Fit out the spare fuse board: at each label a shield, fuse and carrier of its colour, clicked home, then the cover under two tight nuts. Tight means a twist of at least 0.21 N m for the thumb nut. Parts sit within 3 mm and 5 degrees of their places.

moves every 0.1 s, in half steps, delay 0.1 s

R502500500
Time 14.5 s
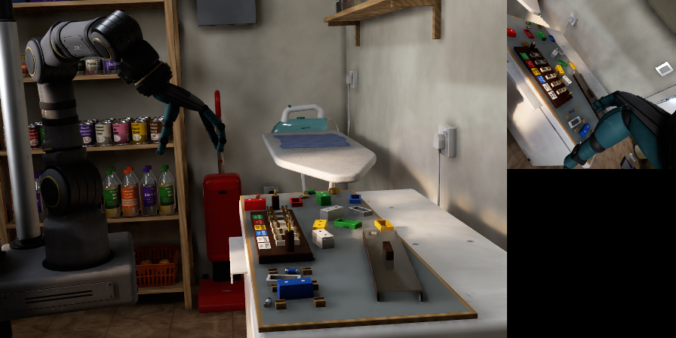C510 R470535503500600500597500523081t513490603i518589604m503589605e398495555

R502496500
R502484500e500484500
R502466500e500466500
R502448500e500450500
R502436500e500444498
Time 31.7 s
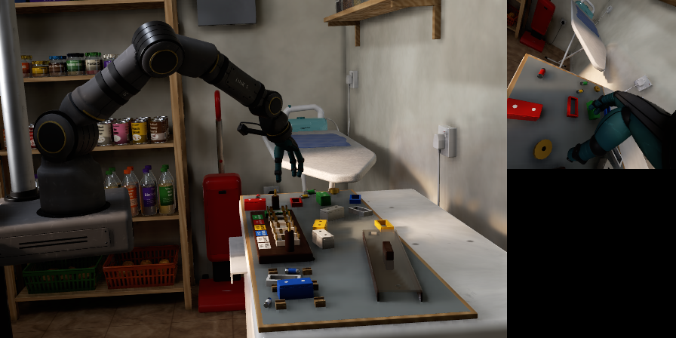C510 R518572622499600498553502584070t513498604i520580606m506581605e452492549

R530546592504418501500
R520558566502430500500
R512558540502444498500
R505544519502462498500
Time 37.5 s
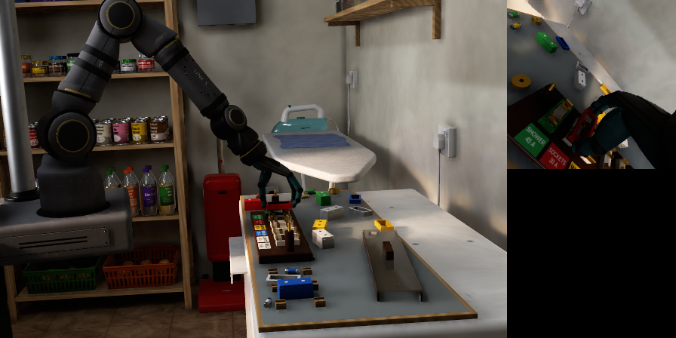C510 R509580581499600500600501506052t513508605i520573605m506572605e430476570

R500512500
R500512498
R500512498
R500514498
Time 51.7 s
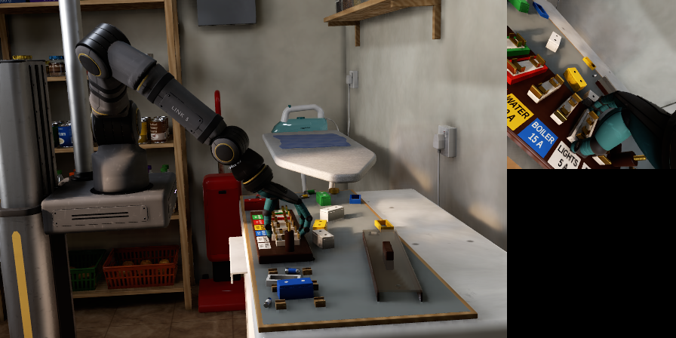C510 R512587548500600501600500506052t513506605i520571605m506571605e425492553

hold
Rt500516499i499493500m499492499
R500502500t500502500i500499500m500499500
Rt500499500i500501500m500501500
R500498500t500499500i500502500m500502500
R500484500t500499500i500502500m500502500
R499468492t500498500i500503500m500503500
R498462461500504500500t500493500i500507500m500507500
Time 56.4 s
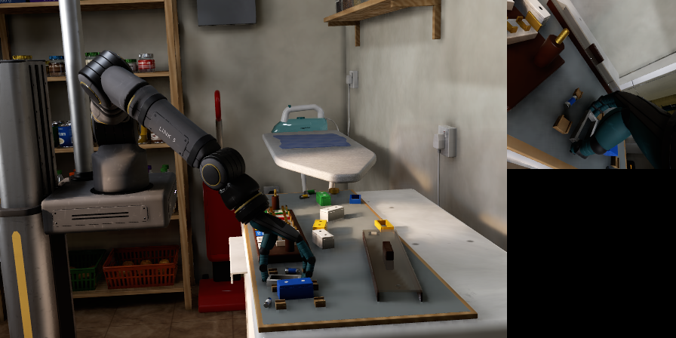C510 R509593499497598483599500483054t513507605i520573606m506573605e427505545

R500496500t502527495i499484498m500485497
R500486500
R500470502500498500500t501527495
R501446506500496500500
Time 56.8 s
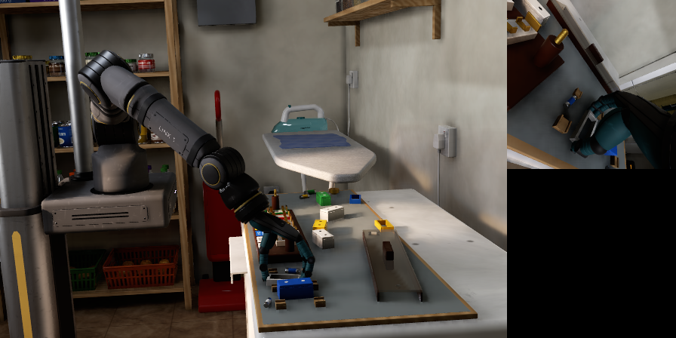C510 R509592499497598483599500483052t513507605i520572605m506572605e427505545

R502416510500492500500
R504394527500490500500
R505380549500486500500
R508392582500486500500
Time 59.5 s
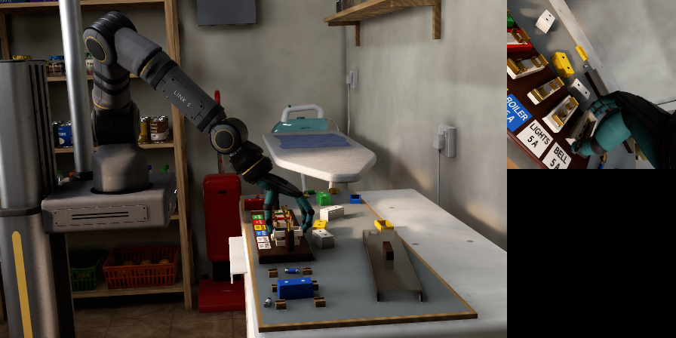C510 R512583538501599483600500506052t513507605i520571605m506572605e428486559

R500512500
R500514500
R500514500
R502514500
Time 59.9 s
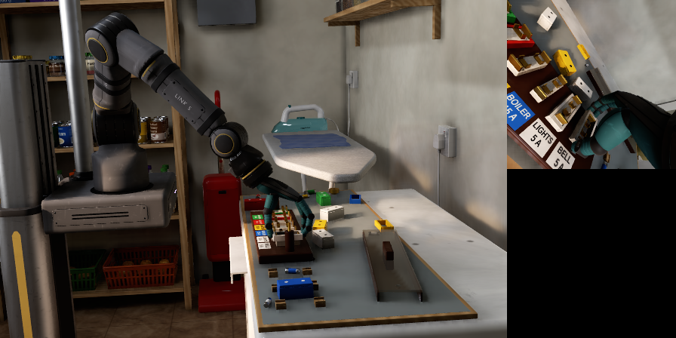C510 R512585538501598483600500506052t513507605i520571605m506572605e429487558

R502514500
R502514500
R500514500
hold
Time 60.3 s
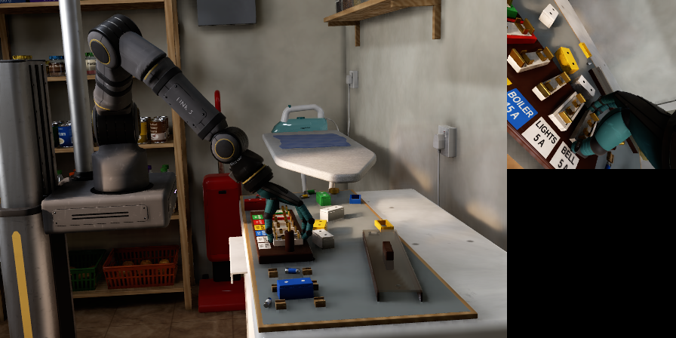C510 R512587538501598483600500506052t513507605i520571605m506572605e430488558

hold
hold
Rt502521497i499489499m499490498
R500500500t500507500i500496500m500497500
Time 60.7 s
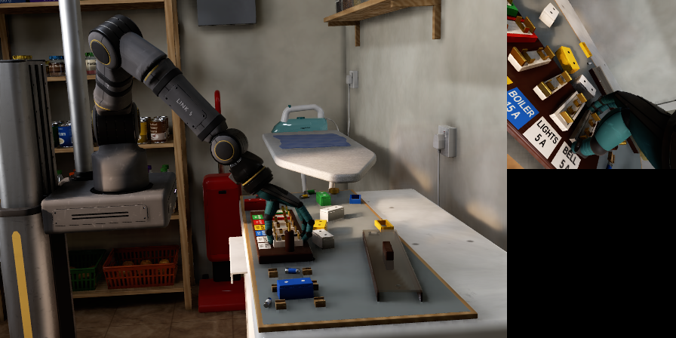C510 R512588538502598483600499506052t513507605i520571605m506571605e430488558

Rt500499500i500501500m500501500
R500496500t500499500i500502500m500502500
R502482500t500499500i500502500m500502500
R502466500t500498500i500502500m500502500
R502452500t500495500i500505500m500505500
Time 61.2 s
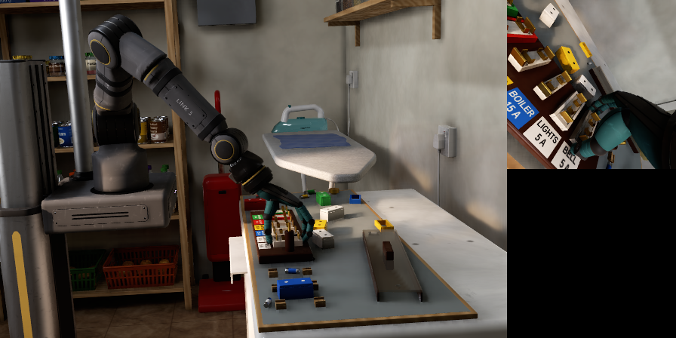C510 R512587538501599483600500506057t513504605i520573605m506574605e430488558

R500448500t500493500i500507500m500507500
R500460500t500495500
Rm500503500
hold
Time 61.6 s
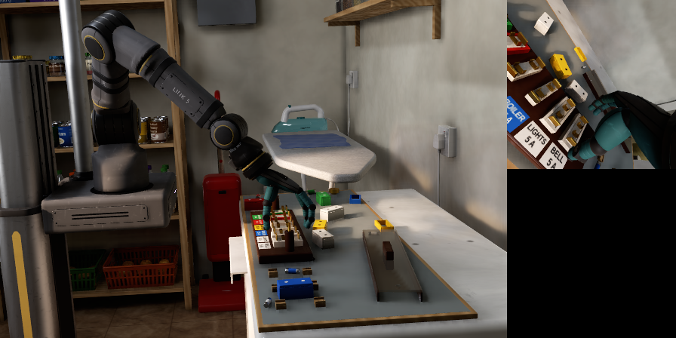C510 R512580538501598483600500506069t513498605i520580605m506580605e426485560

hold
hold
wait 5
B502500500
B505501500
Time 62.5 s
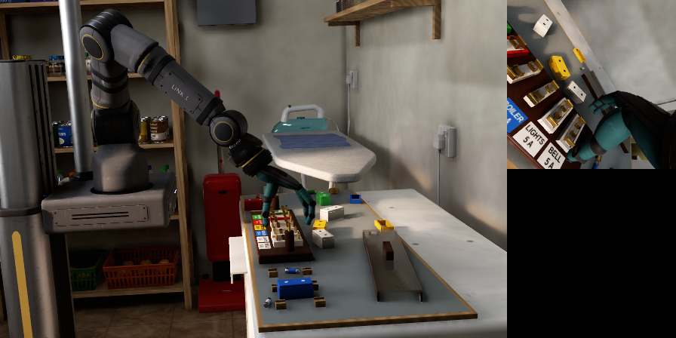C510 R512579538501598483600500506071t513497605i520581605m506581605e426485560

B507501500
hold
hold
R498500498
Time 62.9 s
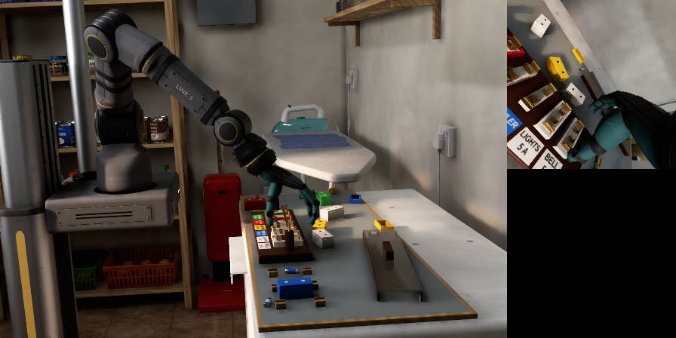C510 R514579539501598483600500506071t513497605i520581605m506581605e428485560

hold
hold
hold
R513500508502510500500
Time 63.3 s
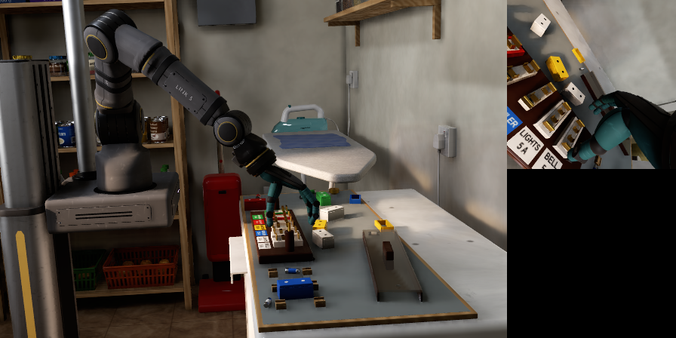C510 R514579539501598483600500506071t513497605i520581605m506581605e428485560

R526500518504520501500
R550502532508538501500
R566500543512552500500
R579498551512562498500e616480617
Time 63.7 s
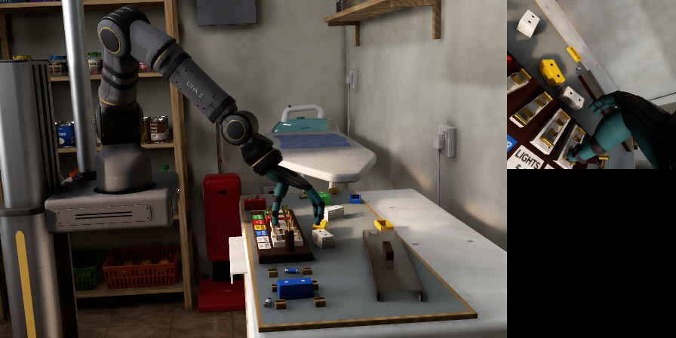C510 R518580542498599486600501493071t513497605i520581605m506581605e434483564

R583492551513568494500e608490624
R587492554511570494500e602506627
R592492559511576492500e596520628
R601494564512582490500e592538627
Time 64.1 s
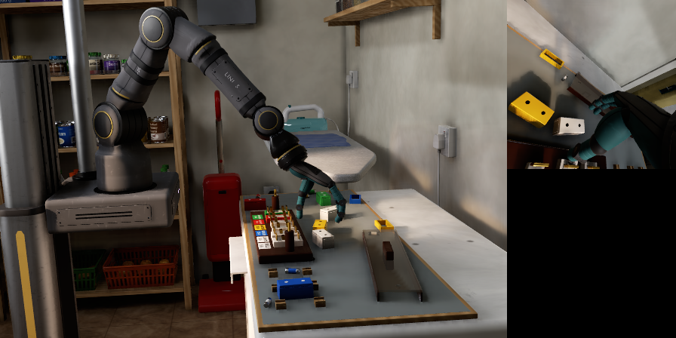C510 R531580550496600495591501458071t513497605i520581605m506581605e451481582

R607494569512586488500
R608496571510588485500
R606498573509588483500
R604504573507588483500
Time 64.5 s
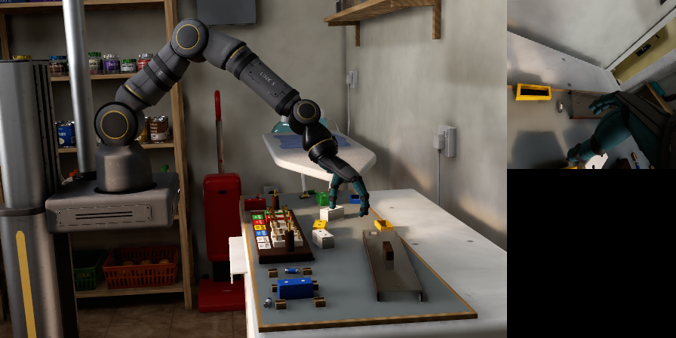C510 R548579561502600503562501421071t513497605i520581605m506581605e465488600

R600508572505586483500
R589516566505578483500
R569522553502564486500
R545526537502546488500
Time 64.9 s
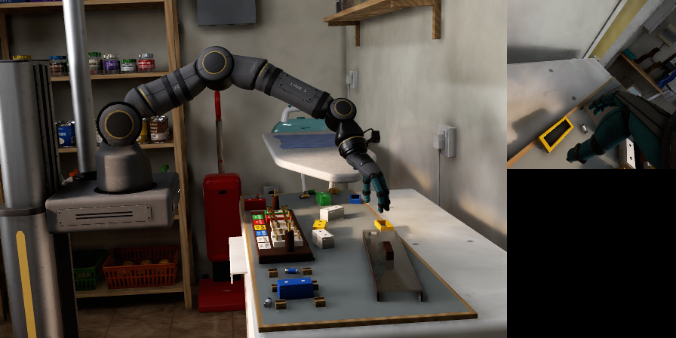C510 R564580572513599503520500402071t513497605i520581605m506581605e476504611

R523518520
R511510508501512496500
hold
hold
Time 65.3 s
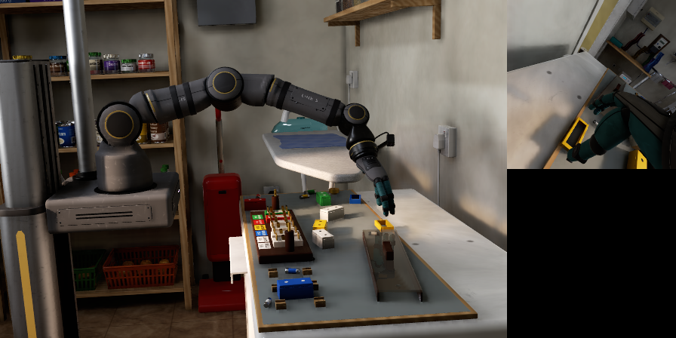C510 R568583576517599501504500400071t513497605i520581605m506581605e481516611

hold
R497508495
R495518495
R497534495
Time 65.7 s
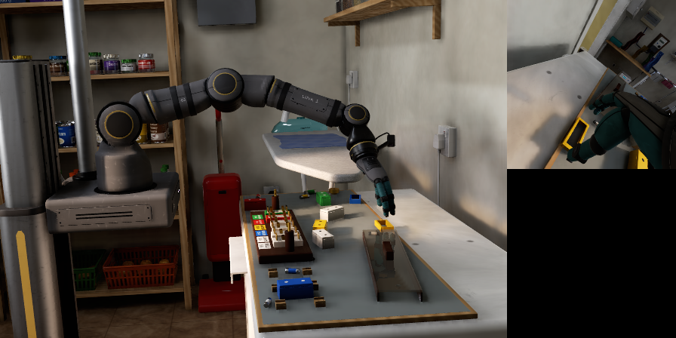C510 R568584576517599501504500400071t513497605i520581605m506581605e481517611

R498544498
R500544498
R500538498
R500524498
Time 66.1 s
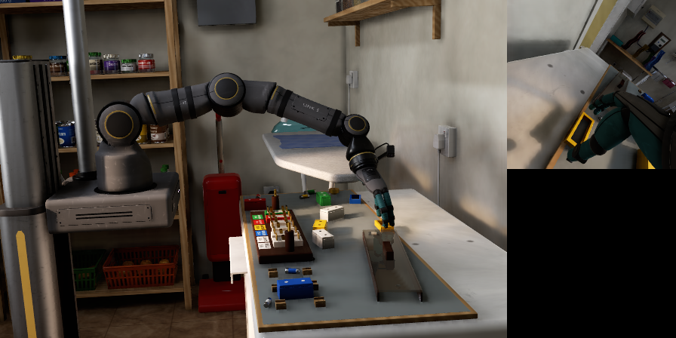C510 R568590575517599501504500400071t513497605i520581605m506581605e482520611

hold
hold
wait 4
R498498500
hold
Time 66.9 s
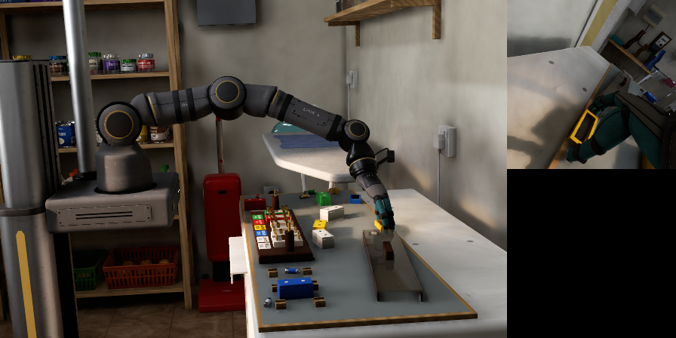C510 R568592575517599501504500400071t513497605i520581605m506581605e482522611

hold
hold
Rt500502500i500497500m500497500
Rt500508500i500491500m500492500
Rt500512500i500488500m500488500
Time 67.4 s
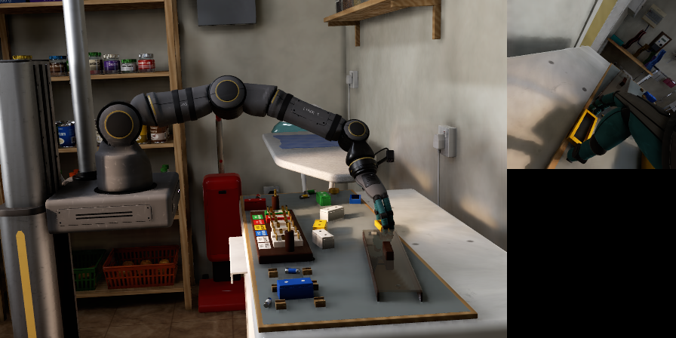C510 R568592575517599501504500400070t513498605i520580605m506580605e482521611

Rt500511500i500494500m500490500
Rt500504500i500495500m500495500
Rt500505500i500497500m500498500
Rt501516499i499492500m499493499
Rt501527497i499487499m499488498
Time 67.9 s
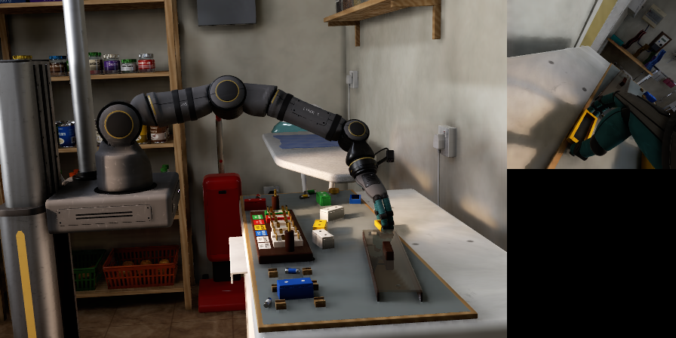C510 R568592575517599501504500400054t513505605i520571605m506572605e482521611

Rt502529496i499486499m499487497
R500496498t502529495i499484498m500485497
R500492498
R498478498500494500500
R494464497500486500500
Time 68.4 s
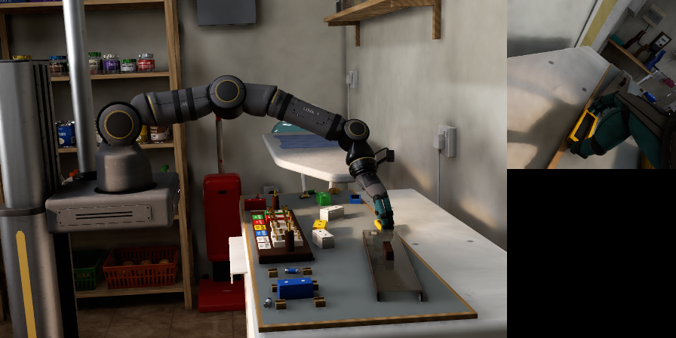C510 R568592575517599501504500400052t513506605i520571605m506571605e482521611

R477446494500466500500
R453438493500446500500
R421444490500426500500
R397458488500416500500
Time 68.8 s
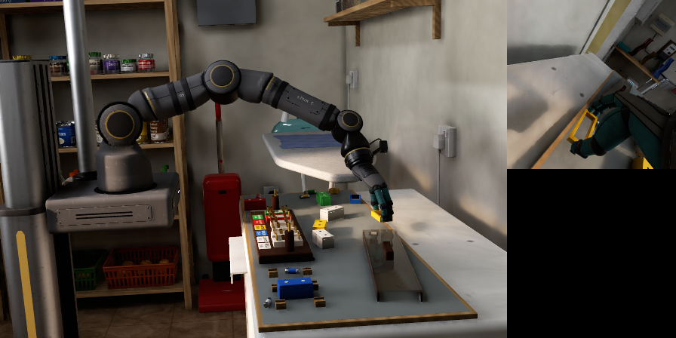C510 R566586574517599502514500401052t513506605i520571605m506571605e478509613

R382476488500410500500
R376490489502412502500
R386498491502418502500
R400500493502428502500
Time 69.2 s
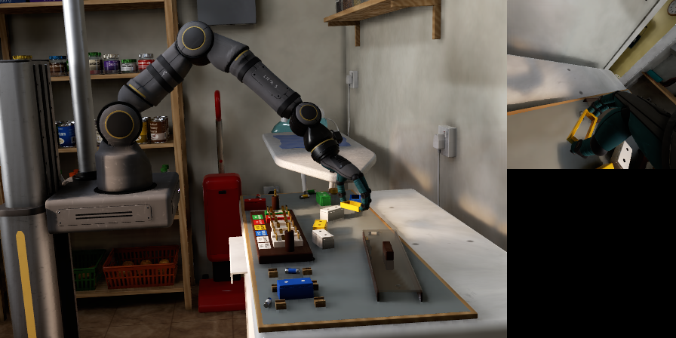C510 R548580573514598510561500421052t513506605i520571605m506571605e465487608

R412500493500434500500
R422500492500442500500
R429500491500446500500
R434500492502450502500
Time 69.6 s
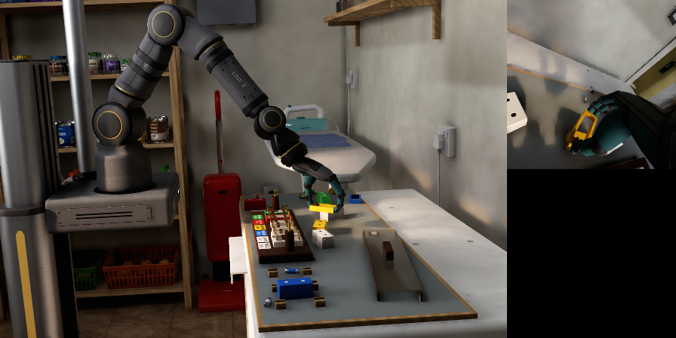C510 R533580572509599515587500450052t513506605i520571605m506571605e452478592

R434500492502450502500
R432498492502448500500
R429494489502444498500e370566348
R433490488503446496500
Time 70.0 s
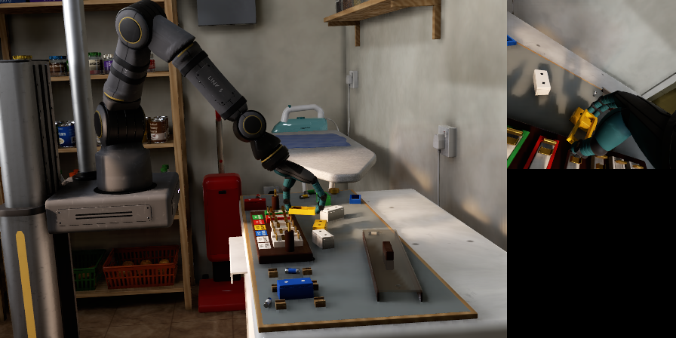C510 R521581571502599516597502476052t513506605i520571605m506571605e438480571

R441490487503454496500
R459492490502466498500
hold
hold
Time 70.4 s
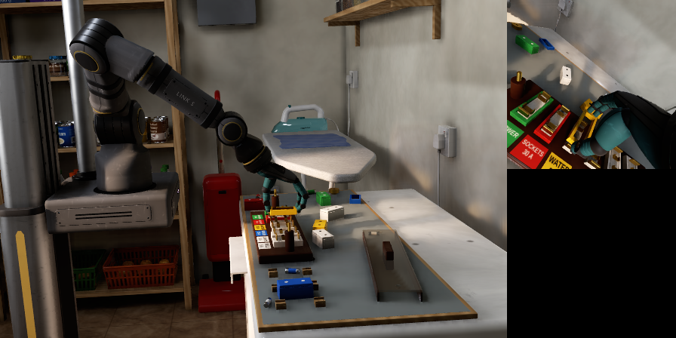C510 R511580570499599516600500503052t513506605i520571605m506571605e420491553

hold
hold
R500498500
hold
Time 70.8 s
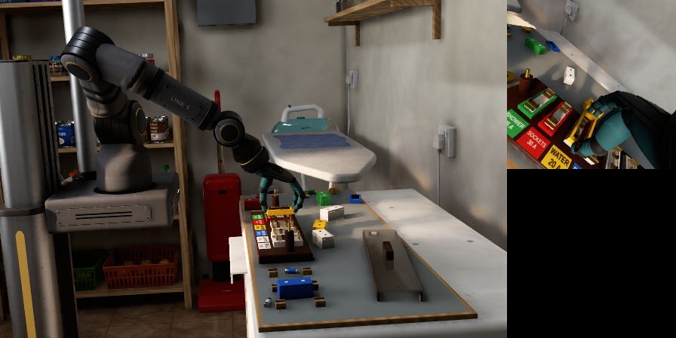C510 R510580569499599517600500507052t513506605i520571605m506571605e418494551

hold
R502502502500502500500
R504504503500504500500
R504508503
R502510502
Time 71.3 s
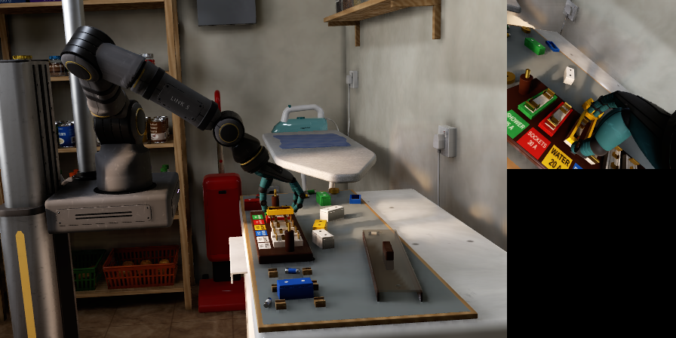C510 R510580569499599517600500506052t513506605i520571605m506571605e418493552

R500512500
R500512500
R500514500
R502514500
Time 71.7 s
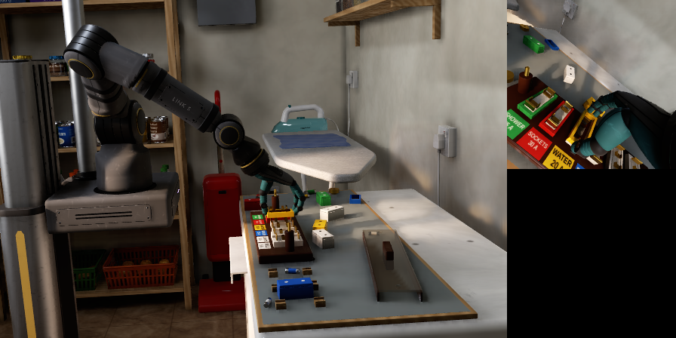C510 R510581570499599517600500505052t513506605i520571605m506571605e419493552

R500516500
R500514500
R500514500
R500514500
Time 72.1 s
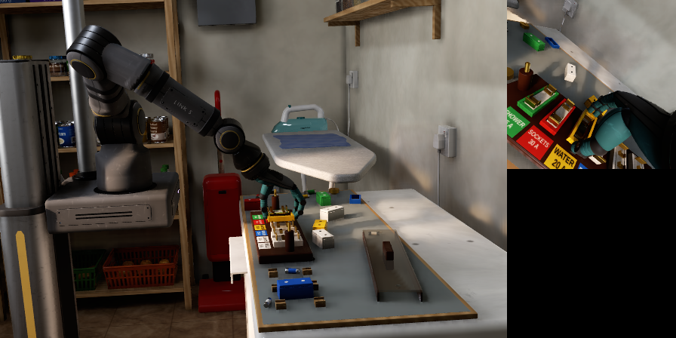C510 R510584570499599517600500505052t513506605i520571605m506571605e421493552

R500514500
R500514500
R500514500
R500512500
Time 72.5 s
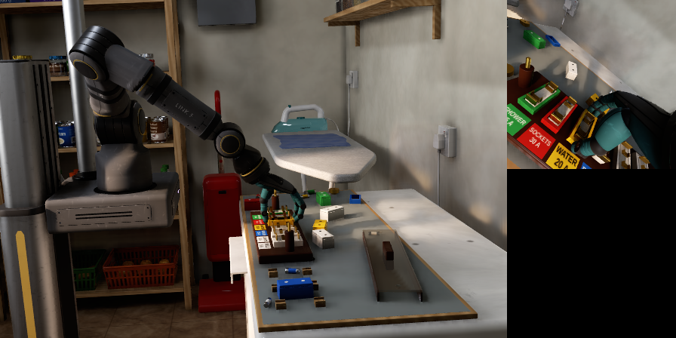C510 R510586570499599517600500505052t513506605i520571605m506571605e422493551

R500508500
R500504500
hold
hold
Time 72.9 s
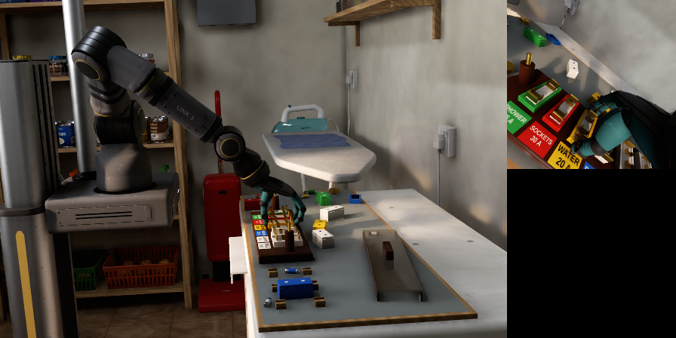C510 R510587570499599517600500505054t513505605i520572605m506572605e423494551

R500500500t500520498i499489499m499490498
R500498500t500506500i500497500m500497500
Rt500499500i500501500m500501500
R500494500t500499500i500501500m500501500
R500480500500498500500t500498500i500502500m500502500
R503462505498494500500t500498500i500502500m500502500
R520444527494480499500t500494500i500506500m500506500
R542434555490462498500t500493500i500507500m500507500
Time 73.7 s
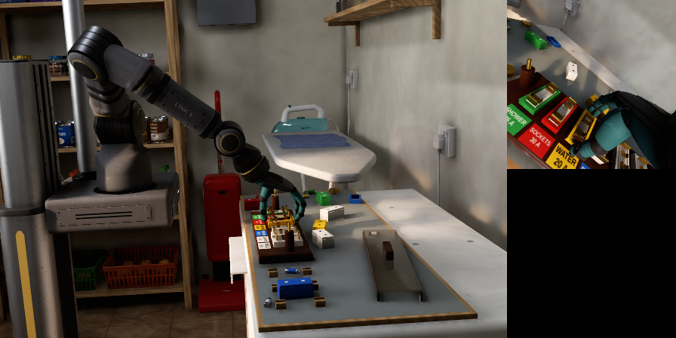C510 R510584570499599517600500507059t513503605i520574605m506574605e421493551

R567444589488448498500t500495500
R584460612486438496500
R594480628485434494500
R597490634485434492500t500501500e624550507
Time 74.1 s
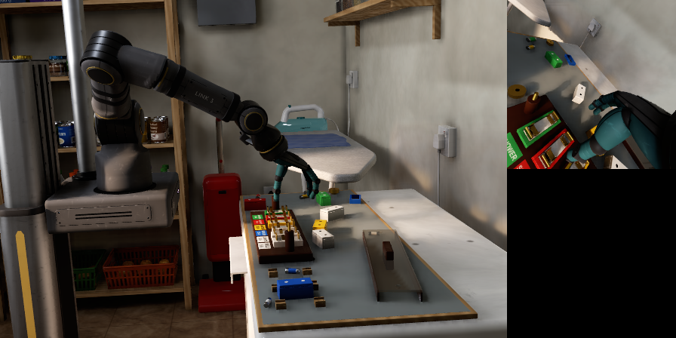C510 R520575583496600509594500534071t513497605i520581605m506581605e427496550

R596498636485434490500
R596500636487434490500
R597500634488434488500
R595500634488434486500
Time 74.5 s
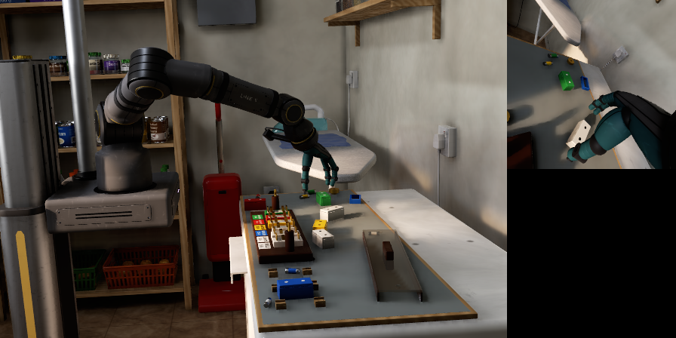C510 R536575604499600500575500566070t513498605i520581605m506581605e448504553

R595502634490434484500
R593504632491434482500
R590514625493436483500
R582526614495440483500
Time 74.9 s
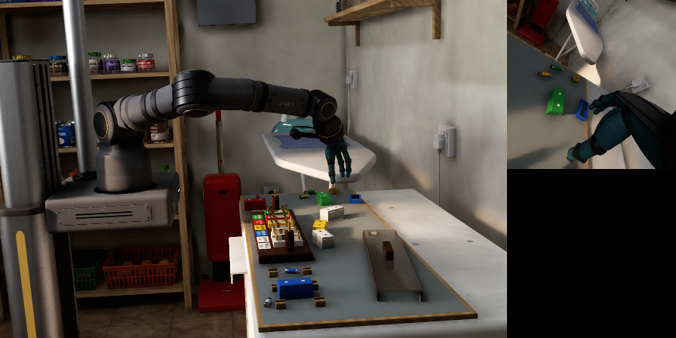C510 R551575626508600496546500589070t513498605i520581605m506581605e468516565

R562540586496450487500
R540546557498462490500
R520536527499478492500
hold
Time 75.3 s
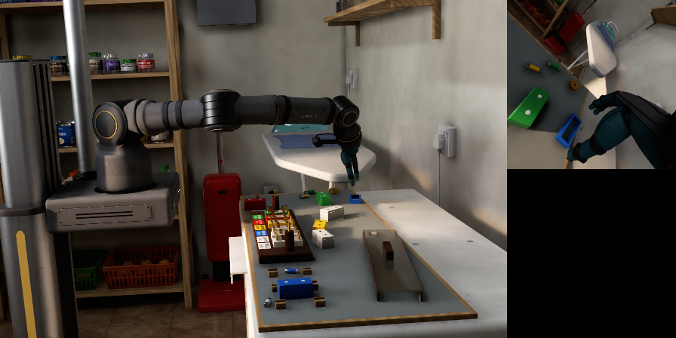C510 R561581640515599497520500598070t513498605i520581605m506581605e480527583

hold
hold
hold
R500510498
R500520500
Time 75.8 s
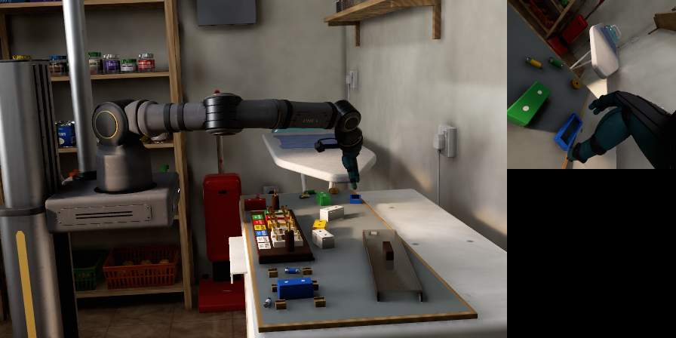C510 R562583640517598497518500598070t513498605i520581605m506581605e481529585

R500536500
R500544500e504528503
R500544500e503528505
R500538500e501524504
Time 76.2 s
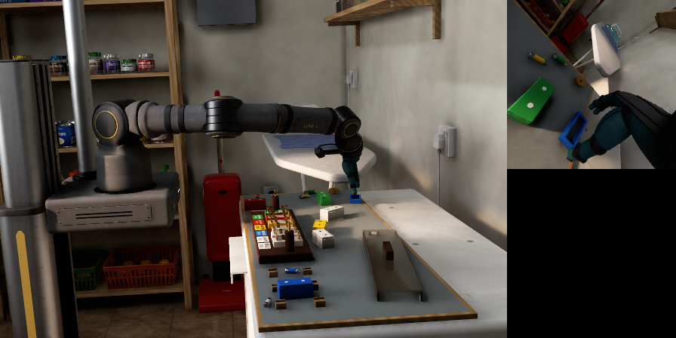C510 R562587640517598497518500598070t513498605i520581605m506581605e481531585

R500524500e503514505
Re502506502
hold
hold
